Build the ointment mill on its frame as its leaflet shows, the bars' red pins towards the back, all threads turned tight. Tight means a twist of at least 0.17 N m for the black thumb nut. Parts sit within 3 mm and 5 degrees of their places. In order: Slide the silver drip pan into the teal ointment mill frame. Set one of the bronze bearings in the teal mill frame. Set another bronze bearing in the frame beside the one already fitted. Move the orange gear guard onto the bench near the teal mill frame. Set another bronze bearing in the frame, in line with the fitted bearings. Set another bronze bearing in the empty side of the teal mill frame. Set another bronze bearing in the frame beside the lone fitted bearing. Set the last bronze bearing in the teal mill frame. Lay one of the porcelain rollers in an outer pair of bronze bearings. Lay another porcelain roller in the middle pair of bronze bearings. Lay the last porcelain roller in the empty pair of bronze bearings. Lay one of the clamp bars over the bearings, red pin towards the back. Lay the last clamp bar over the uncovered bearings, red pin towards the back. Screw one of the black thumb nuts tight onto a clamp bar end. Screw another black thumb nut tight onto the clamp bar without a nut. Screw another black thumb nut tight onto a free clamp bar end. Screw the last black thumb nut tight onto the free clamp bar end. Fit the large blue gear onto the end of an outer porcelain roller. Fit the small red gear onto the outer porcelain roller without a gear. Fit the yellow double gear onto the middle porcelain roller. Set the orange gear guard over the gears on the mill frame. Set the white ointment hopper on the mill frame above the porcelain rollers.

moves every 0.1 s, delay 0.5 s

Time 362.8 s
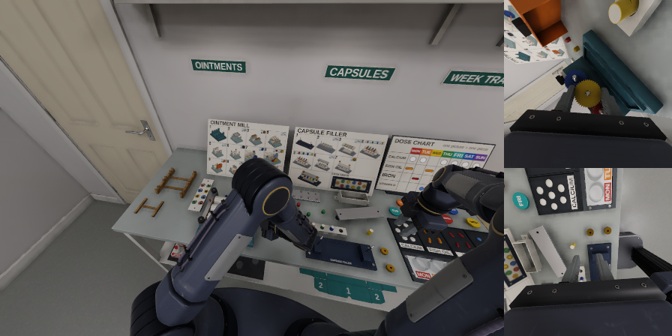C544 R625637318499600500482500402031e580541266 L500657345429541557487573433049e506564303

hold
hold
hold
L497500500500500500510
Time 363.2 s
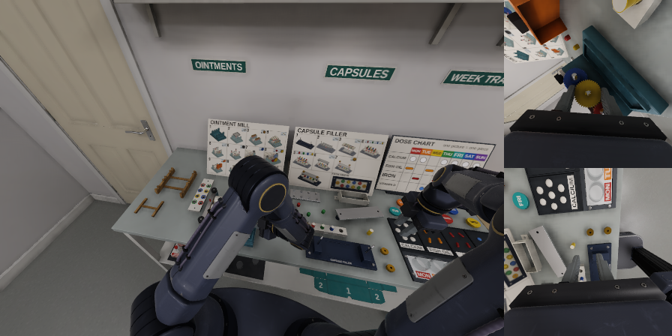C544 R625637318499600500482500402031e580541266 L498657345429541557487573433049e504564304

L498500500500500500507
hold
hold
hold
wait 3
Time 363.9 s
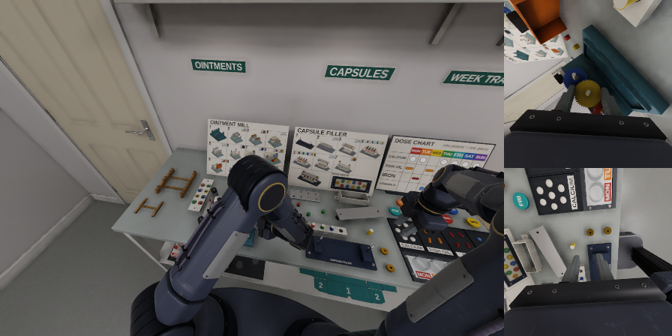C544 R624637318499600500482500402031e580541266 L498657345429541557487573433051e504564304

L508499497
L517495496501501499500
L515477497501500499500
L507461500499496498468
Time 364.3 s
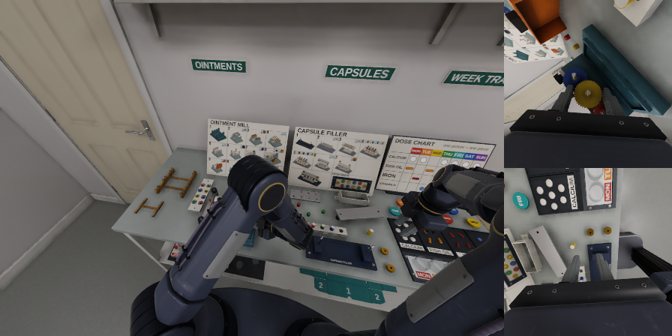C544 R625637318499600500482500402031e580541266 L498657345429541557487573433056e504564304

L501462505497488493500
L499473512496479487500
L500485519496469481500
L501496522497462478500
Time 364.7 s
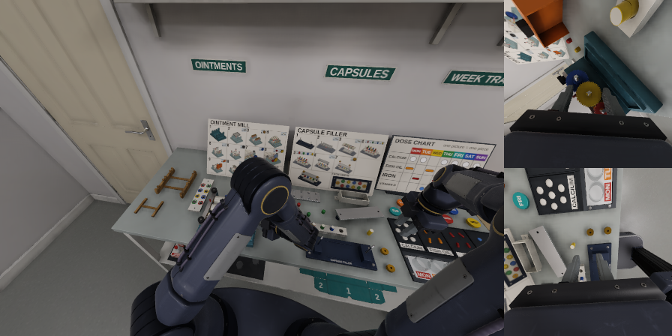C544 R625637318499600500482500402031e580541266 L502655344430541558487573433056e505564302

L503500524500461476500
L505500525504460475500
L506499526508460476500
L506499528511460478500
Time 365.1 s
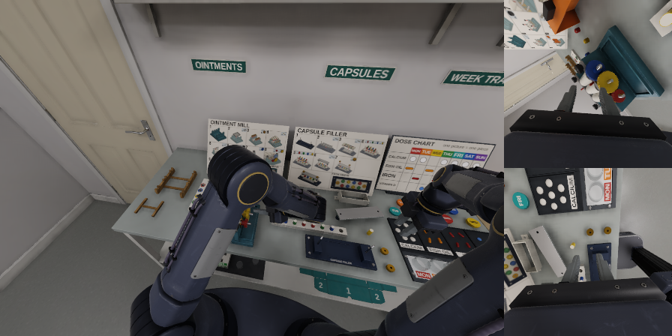C544 R625637318499600500482500402031e580541266 L504641350425558532523568431029e494557305

L506500530515460480500e481506516
L507501531518461482500
L506502533520461485500
L505505534522460488500
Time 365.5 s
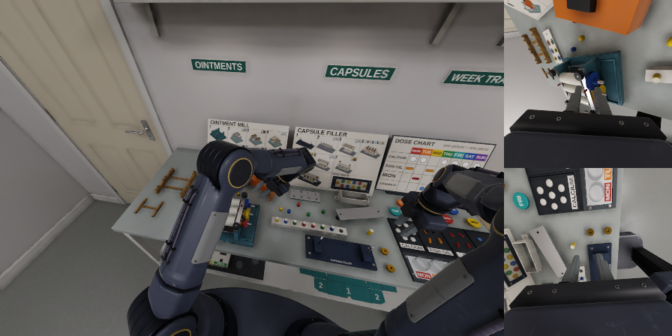C544 R625637318499600500482500402031e580541266 L506641359440580497574554459024e488561313

L504507534523461492500
L503508532522464495500
L502506523516474498500
L500504514511484499500
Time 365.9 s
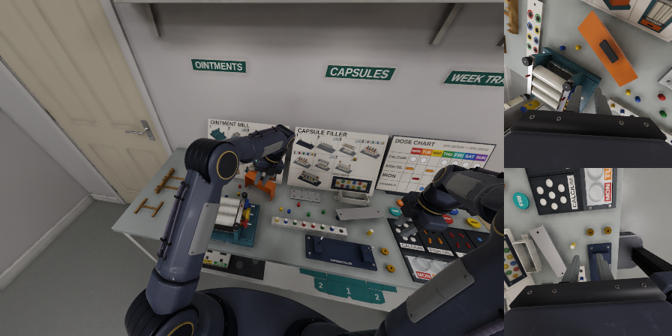C544 R625637318499600500482500402031e580541266 L510642375474596492591527531024e479563320

L499501506506492500500
hold
hold
hold
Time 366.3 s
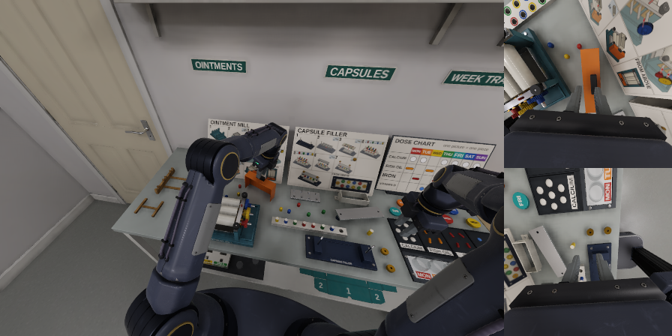C544 R625637318499600500482500402031e580541266 L512645388482598509566505575024e481563319

L499503499
L499506499
L498511499
L498515498
L498513498
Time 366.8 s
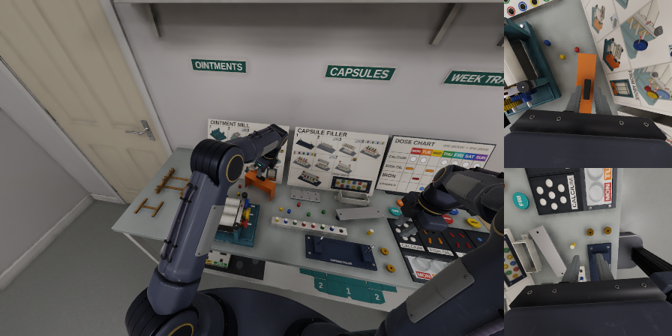C544 R625637318499600500482500402031e580541266 L512645390481597514558500581024e483564319

L499508499
hold
hold
L499499499500500500476
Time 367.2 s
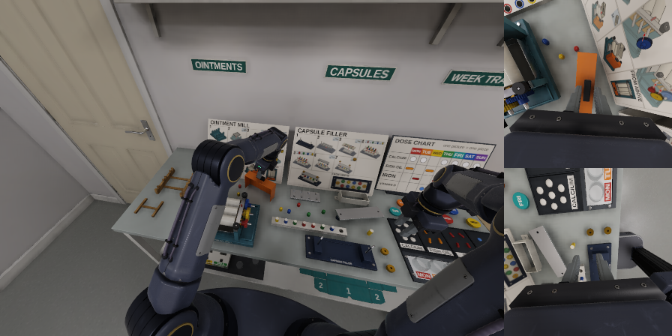C544 R625637318499600500482500402031e580541266 L512650390480597514558500581024e484565320

hold
hold
hold
hold
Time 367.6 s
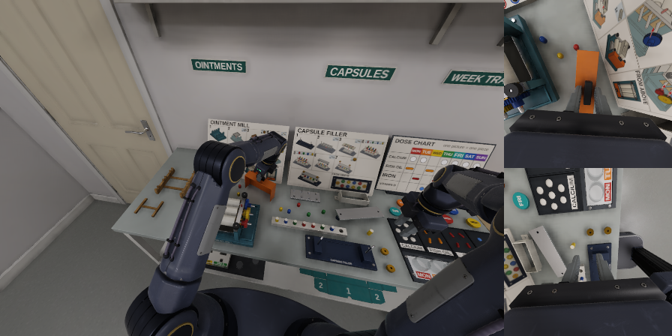C544 R625637318499600500482500402031e580541266 L512652390480597514558500581024e484566320

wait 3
L499491499
L499481499
L499465498
L498454496500502500500
L496451488500508500500
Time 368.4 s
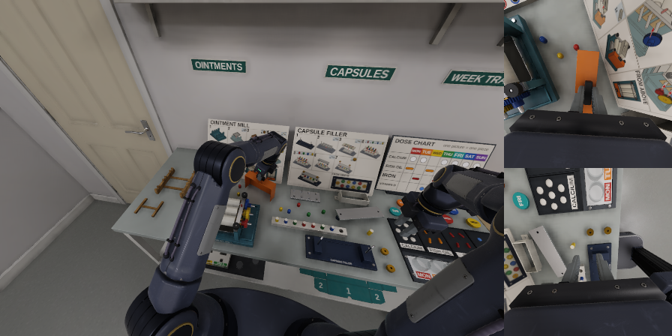C544 R625637318499600500482500402031e580541266 L512652390480597514558500581014e484566320

L494454478500515500500
L490461465500524500500
L488469456500530500500
L487477451500534500500
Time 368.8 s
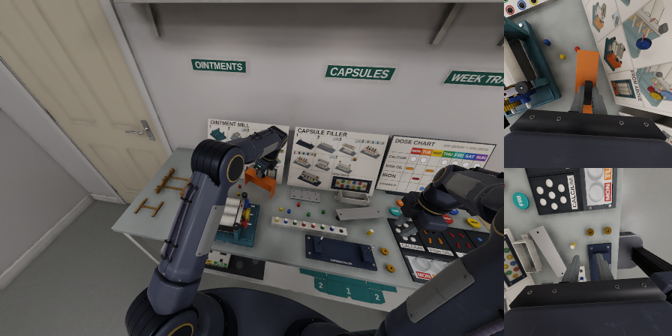C544 R625637318499600500482500402031e580541265 L511642390480597514558500581014e482561317

L487483447500536500500
L487491446499537500500
L487498447499536500500
L489507455500531500500
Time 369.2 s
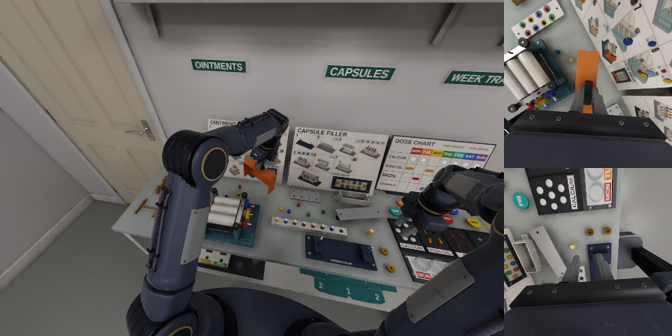C544 R625637318499600500482499402031e580541265 L509625381484597518575500566014e474550307

L492512466500523500500
L496509482499512500500
hold
L499499499
